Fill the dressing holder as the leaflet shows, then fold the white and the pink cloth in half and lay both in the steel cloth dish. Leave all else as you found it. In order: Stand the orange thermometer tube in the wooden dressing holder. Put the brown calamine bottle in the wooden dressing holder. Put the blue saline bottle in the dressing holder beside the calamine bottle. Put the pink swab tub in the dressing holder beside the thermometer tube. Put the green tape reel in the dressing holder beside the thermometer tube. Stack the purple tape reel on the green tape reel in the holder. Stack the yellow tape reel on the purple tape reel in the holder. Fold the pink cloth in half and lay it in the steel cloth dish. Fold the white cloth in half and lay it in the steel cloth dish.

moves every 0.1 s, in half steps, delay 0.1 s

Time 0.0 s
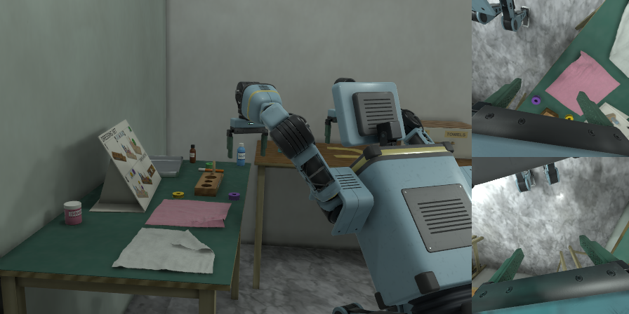C513 R607575669500600500407500464110e674557682 L513579608499600501407500464110e540549541

hold
R500502500
L500502500
Re503494502 Le498492496
Re507488505 Le495484494
Re507486505 Le493482493
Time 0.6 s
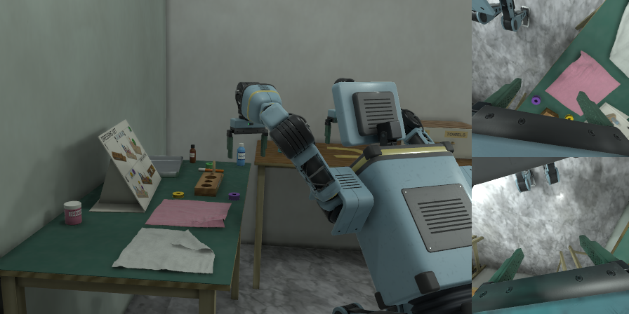C513 R607576669500600500407500464110e674557682 L513579608499600501407500464110e540549540

R499504502e507486505 Le493482493
R499504502e508484506 Le493478493
Re508482506 L500502500e492474490
Re508480506 Le491472489
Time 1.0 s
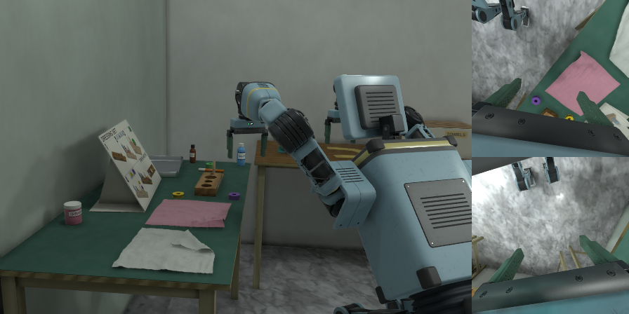C513 R607576669500600500407500464110e676553683 L512579608499600501407500464110e539544539

Re508478506 Le490470490
R500502500e508478506 Le490468490
Re508478506 Le490468490
Re508476506 Le488470492
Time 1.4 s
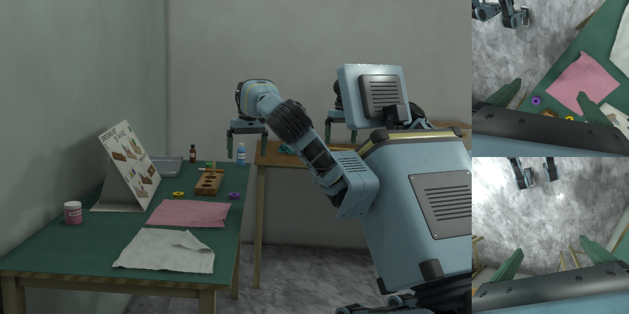C513 R607576669500600500407500464110e677549685 L512579608499600501407500464110e537538536

Re508476503 Le488470492
Re507478505 Le490470493
Re507478505 Le490470493
Re506476502 L501500498e489470495
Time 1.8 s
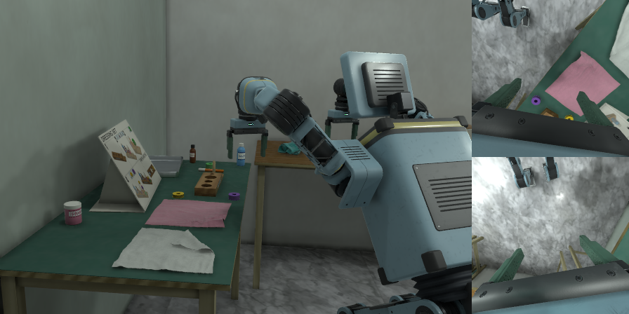C513 R607576669500600500407500464110e679544686 L512579608499600501407500464110e534531535

R501500498e506476502 Le489470495
Re505478503 Le491470496
Re505478503 Le490472498
Re503480502 Le491476499
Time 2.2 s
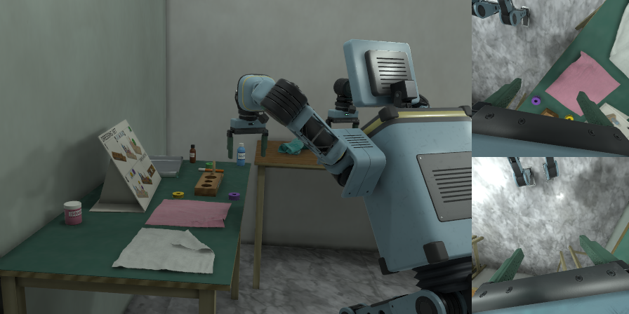C513 R607576669500600500407500464110e680538686 L512579608499600501407500464110e532524534

Re503482502 Le492480497
Re502486501 L501500498e494482498
R500498500e502488501 Le496484499
Re502490501 L500498500e496488499
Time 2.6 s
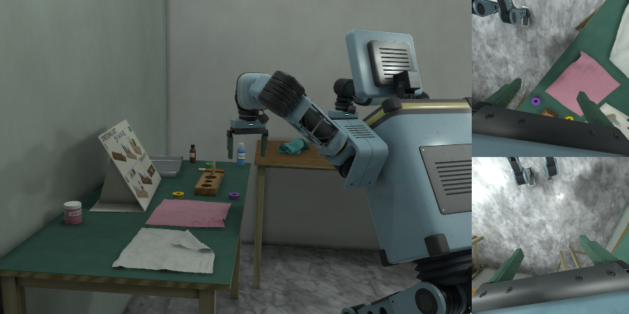C513 R607576669500600500407500464110e681535687 L513579608499600501407500464110e530519533

R500498500 Le497492501
L500498500
hold
hold
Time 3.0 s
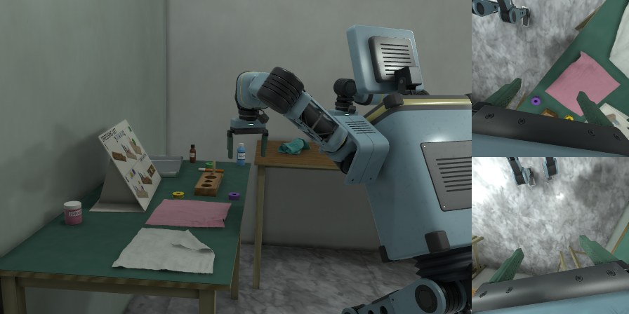C513 R607576669500600500407500464110e681533687 L513579608499600501407500464110e530518533

hold
B502500501
B507500505
B515499510
B524498515
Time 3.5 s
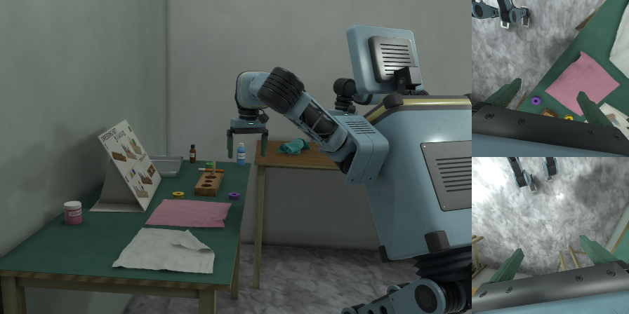C513 R606575670500600500407500464110e680533688 L512579608499600501407500464110e530518533

B532498520
B538498525
R499500502 B544498530
B551498534
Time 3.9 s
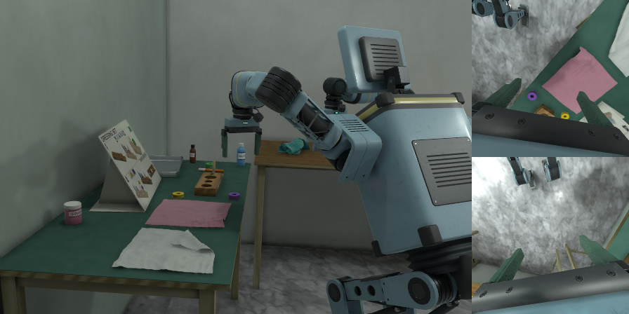C513 R596575679500600500409500458110e669533702 L506579612499600501409500458110e528518539

B557498537
B561498540
B564499542
B567499544
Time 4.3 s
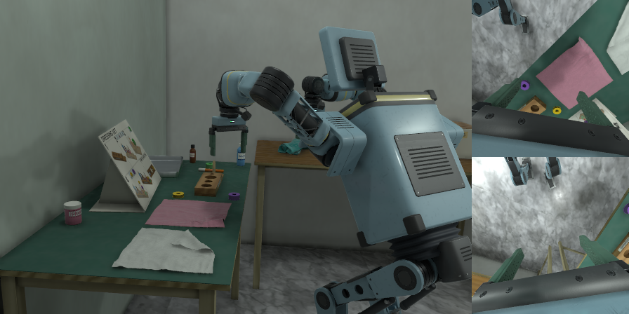C513 R580575693500600500414500450110e647533725 L496579618499600501413500450110e525518548

B569498546
B570498547
B571498547
B570498546
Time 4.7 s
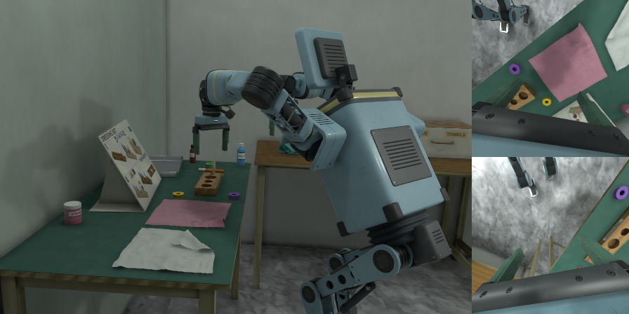C513 R550575711500600500422500437110e615533751 L479579624499600501422500437110e519518558

B568498545
B565498543
B562498540
B557498538
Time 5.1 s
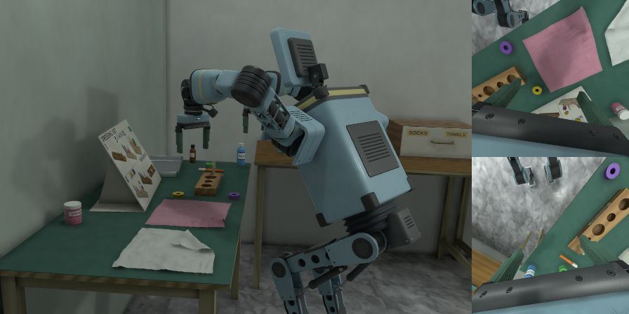C513 R521575724500600500432500427110e580533772 L463579628499600501432500427110e511518568

B552498534
B546499530
B540499526
B533498522
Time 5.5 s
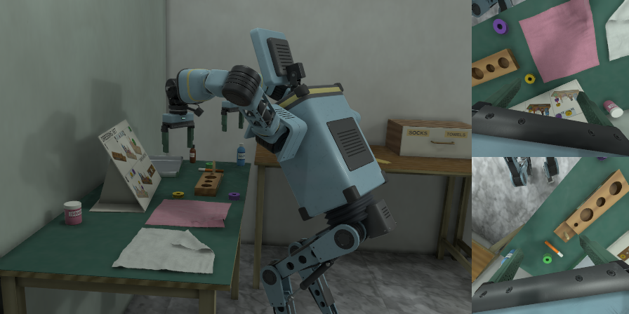C513 R497575731500600500440500420110e551533785 L450579629499600500440500420110e504518574

B525498517
B517499512
B509500506
hold
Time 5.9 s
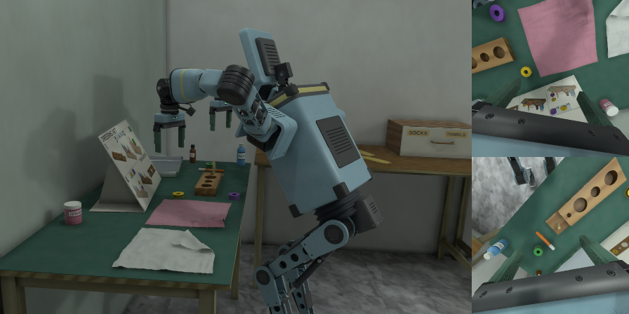C513 R485575733500600500444500417110e536533790 L443579629499600500444500417110e501518577

hold
hold
hold
hold
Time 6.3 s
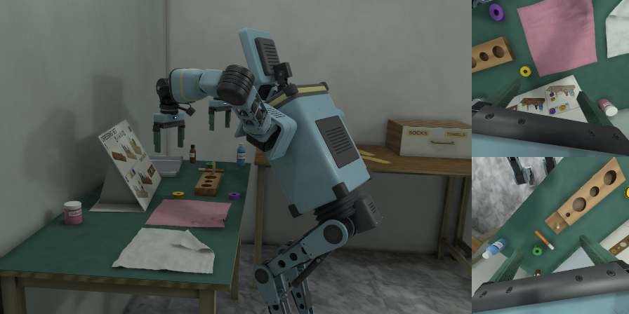C513 R485575733500600500445500417110e535533790 L443579628499600500444500417110e501518577

hold
hold
hold
hold
L500504500504504498500
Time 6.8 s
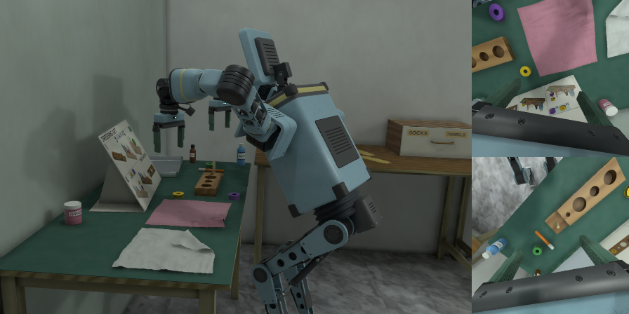C513 R485575733500600500445500417110e535533790 L443579628499600500444500417110e501518577

L502508501507508497500e495522487
L503512502509512494500e489534480
L504514505512518494500e484544477
L505518511516522491500e480554476
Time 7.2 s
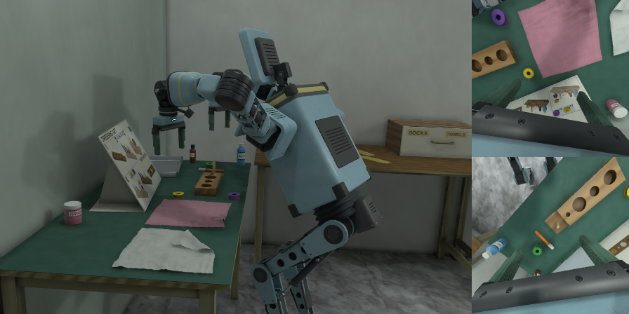C513 R485575733500600500445500417110e535533790 L444580629502600505440505420110e499522575

L506522516518526491500e474564477
L507524522520532492500e470572480
L505524528520538492500e464576485
L507524536523542492500e456582494
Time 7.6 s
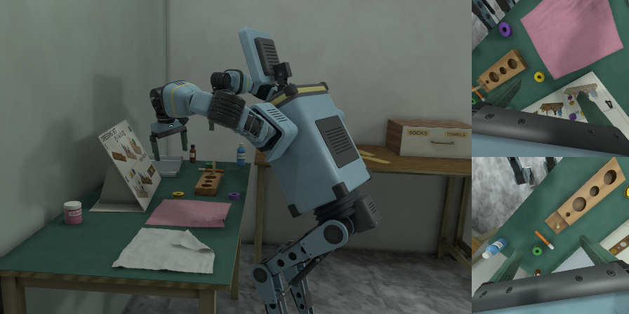C513 R485575733500600500445500417110e535533790 L445585633511598518424520439110e494535570

L506522543523546492500e450584502
L509518550523550494500e445584513
L510514556524552497500e442576523
L510510560523554499500
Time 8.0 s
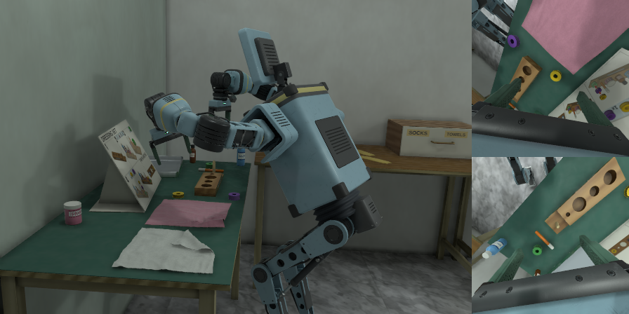C513 R485575733500600500445500417110e535533790 L447590643525593528409532474110e484554570

L510506560520554499500
L511502558519552501500e442554545
L512498557518550503500e447538548
L514494553515546503500e453532550
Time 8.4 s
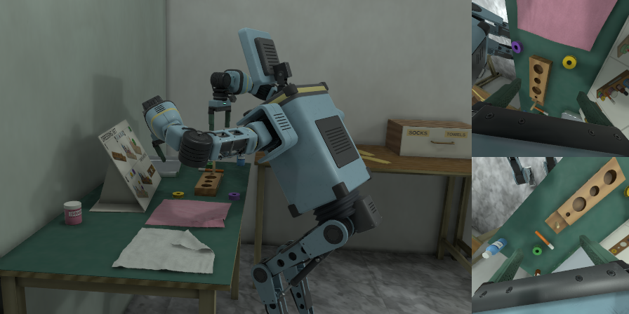C513 R485575733500600500445500417110e535533790 L448591654535589530406533512110e471567579

L513492548512542504500e457524548
L510492541509536504500e465514544
L509492533508530503500
L507492525508522503500
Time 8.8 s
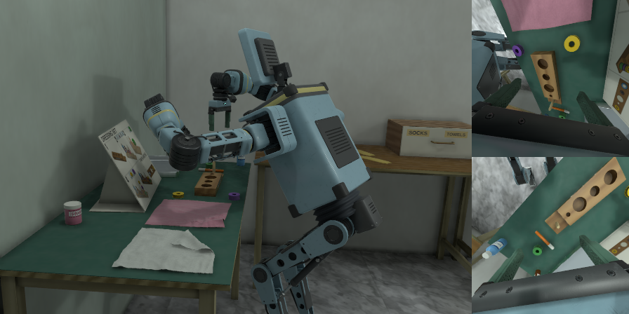C513 R485575733500600500445500417110e535533790 L451589666542587524416527547110e462573589

L505496513503514502500
L503498507
hold
hold
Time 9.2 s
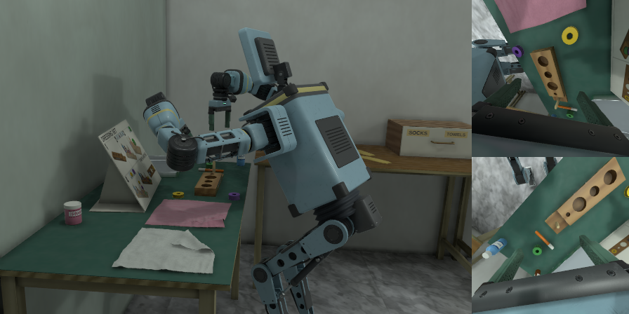C513 R485575733500600500445500417110e535533790 L452588668543587522420525555110e458574594

hold
R495508518502496504500 L503506517503506499500
R485518539503492509500 L507512539506512499500
R478528563504488515500 L510520563507520497500
R473534578506482519489 L513526580509526497497e467526569
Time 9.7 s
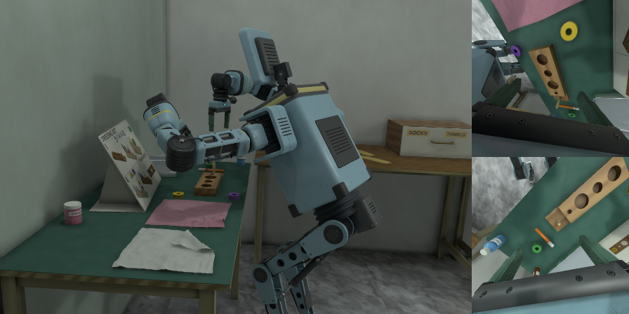C513 R483577737497600501447499415110e537534793 L453589672545587522423524559110e457576597

R470538586508480520500 L516528589511528495500e468518575
R469538588507480522479 L517530592512530496485e470512579
R469540590507480522500 L517530592511530498500e474518587
R468540592508480523483 L517530592511530498485e479516590
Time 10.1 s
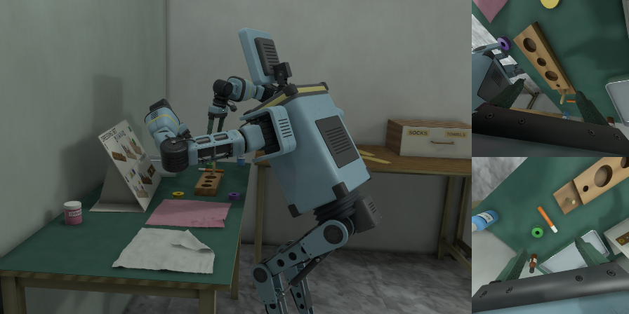C513 R477585755481598504460496408085e544541804 L456595691552584518438522576094e450580613

R469538590508480523500 L517530592512530496500e485514592
R469538588508480523483 L517532592512528496485e491514591
R467540589508480523500 L517532592512528496500e492502592
R469538588507482522494 L515530591511530498485e498498594
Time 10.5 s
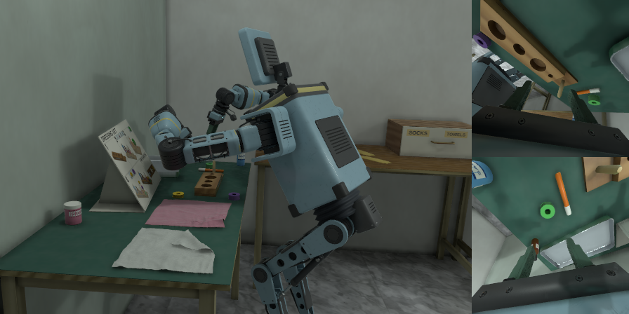C513 R469594775464593506475497403055e554549814 L460602711557581512458516589065e446584634

R471534584507482522500 L515530591511530498500e507504599
R474532577507482522500 L517532592511530498486e516508603
R479526558506486516500 L515532591512530496500e522506605
R485516539503492509500 L515530591511528495500e531500606
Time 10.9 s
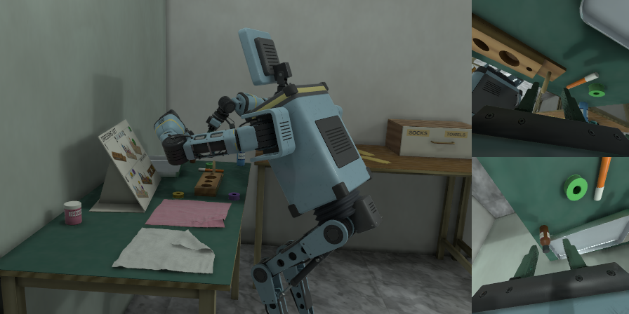C513 R463601793449586504489499401049e563558821 L463609731561579505480509598037e447585656

R493508517 L514530585509526497500
R498502506501500503500 L513526577511526498500
L511520558508520498500
L505514538504512501500
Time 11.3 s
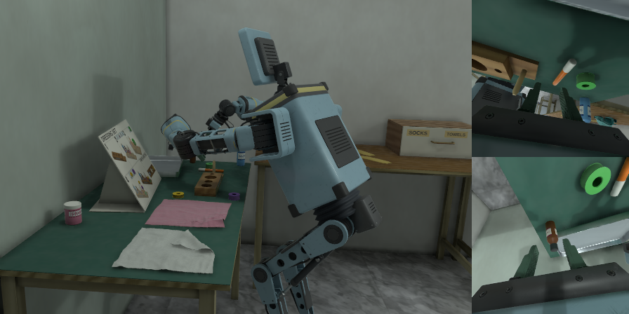C513 R461604799444583504493500400049e565560822 L466615750564577497502502600037e455584679

L502508518
hold
L499500502
hold
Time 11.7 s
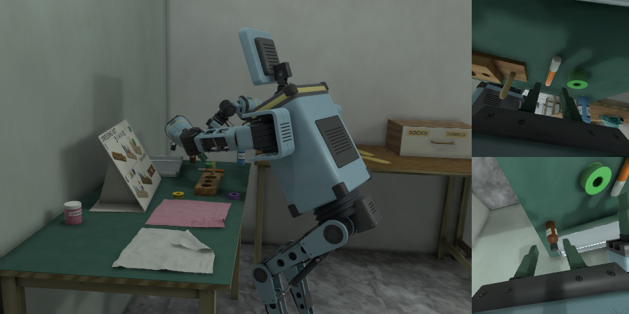C513 R461604799444583504493500400049e565560822 L467617755564577495507500600037e459582686

hold
hold
L503514499501502498500
L508530498
L514542497
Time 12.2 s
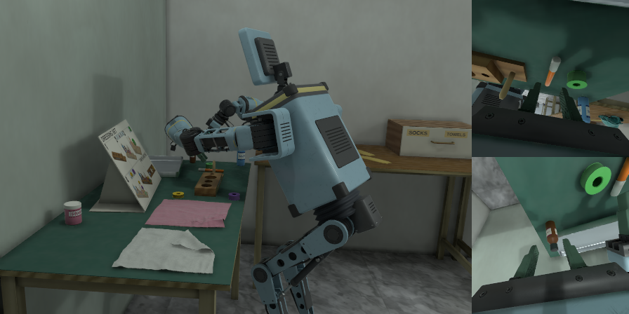C513 R461604799444583504493500400049e565560822 L467618755564577495508500600037e460583686

L517546497
L516540499
L510528500
L506514499
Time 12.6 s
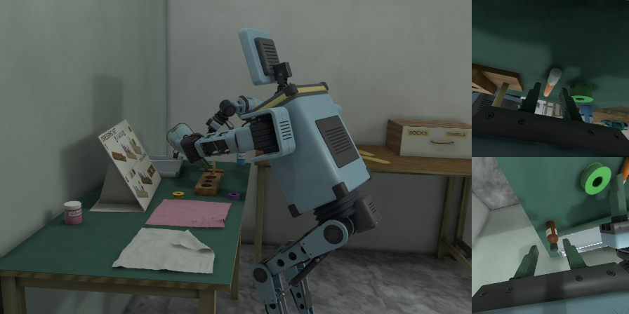C513 R461604799444583504493500400049e565560822 L470627755564576495508500600037e460589685

hold
hold
L500500500500500500472
hold
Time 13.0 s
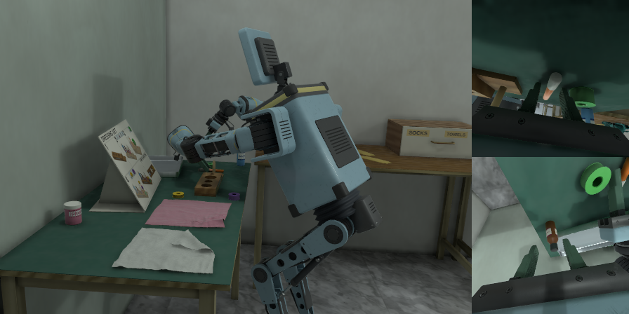C513 R461604799444583504493500400049e565560822 L471629755564576495508500600037e461590684

hold
hold
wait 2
L499500502500500500495
hold
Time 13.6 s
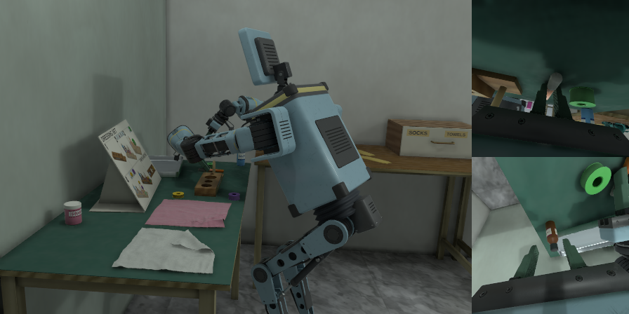C513 R461604799444583504493500400049e565560822 L471629755564576495508500600014e461590684

L500500500
hold
hold
L499478497501500503500
L501458496499498509500e483476486
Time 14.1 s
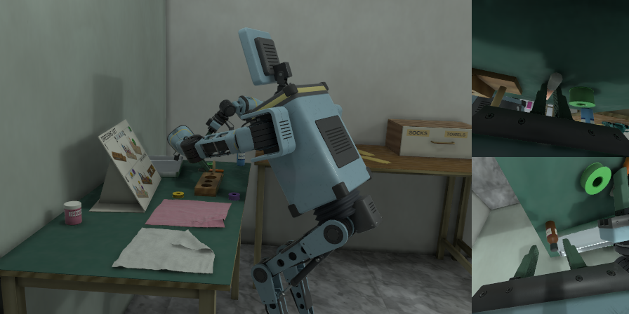C513 R461604799444583504493500400049e565560822 L471629755564576495508500600014e461590685

L503446485497496518500e473468476
L504446476493494527500
L505454472493492531500
L506462470493490534500
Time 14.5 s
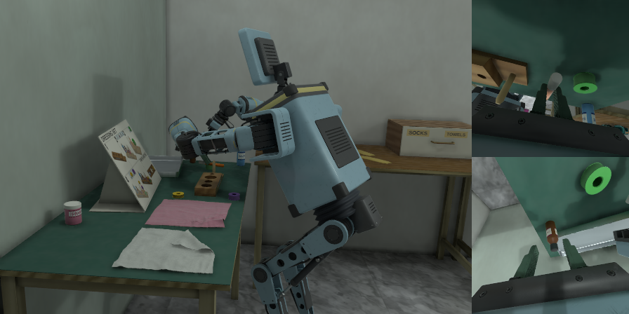C513 R461604799444583504493500400049e565560822 L471619752554584495505503600014e456584679

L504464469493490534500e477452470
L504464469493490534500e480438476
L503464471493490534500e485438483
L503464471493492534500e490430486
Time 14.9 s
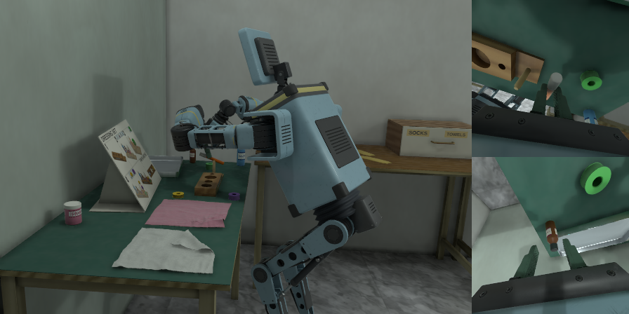C513 R461604799444583504493500400049e565560822 L473611745530595494496507600014e451574673

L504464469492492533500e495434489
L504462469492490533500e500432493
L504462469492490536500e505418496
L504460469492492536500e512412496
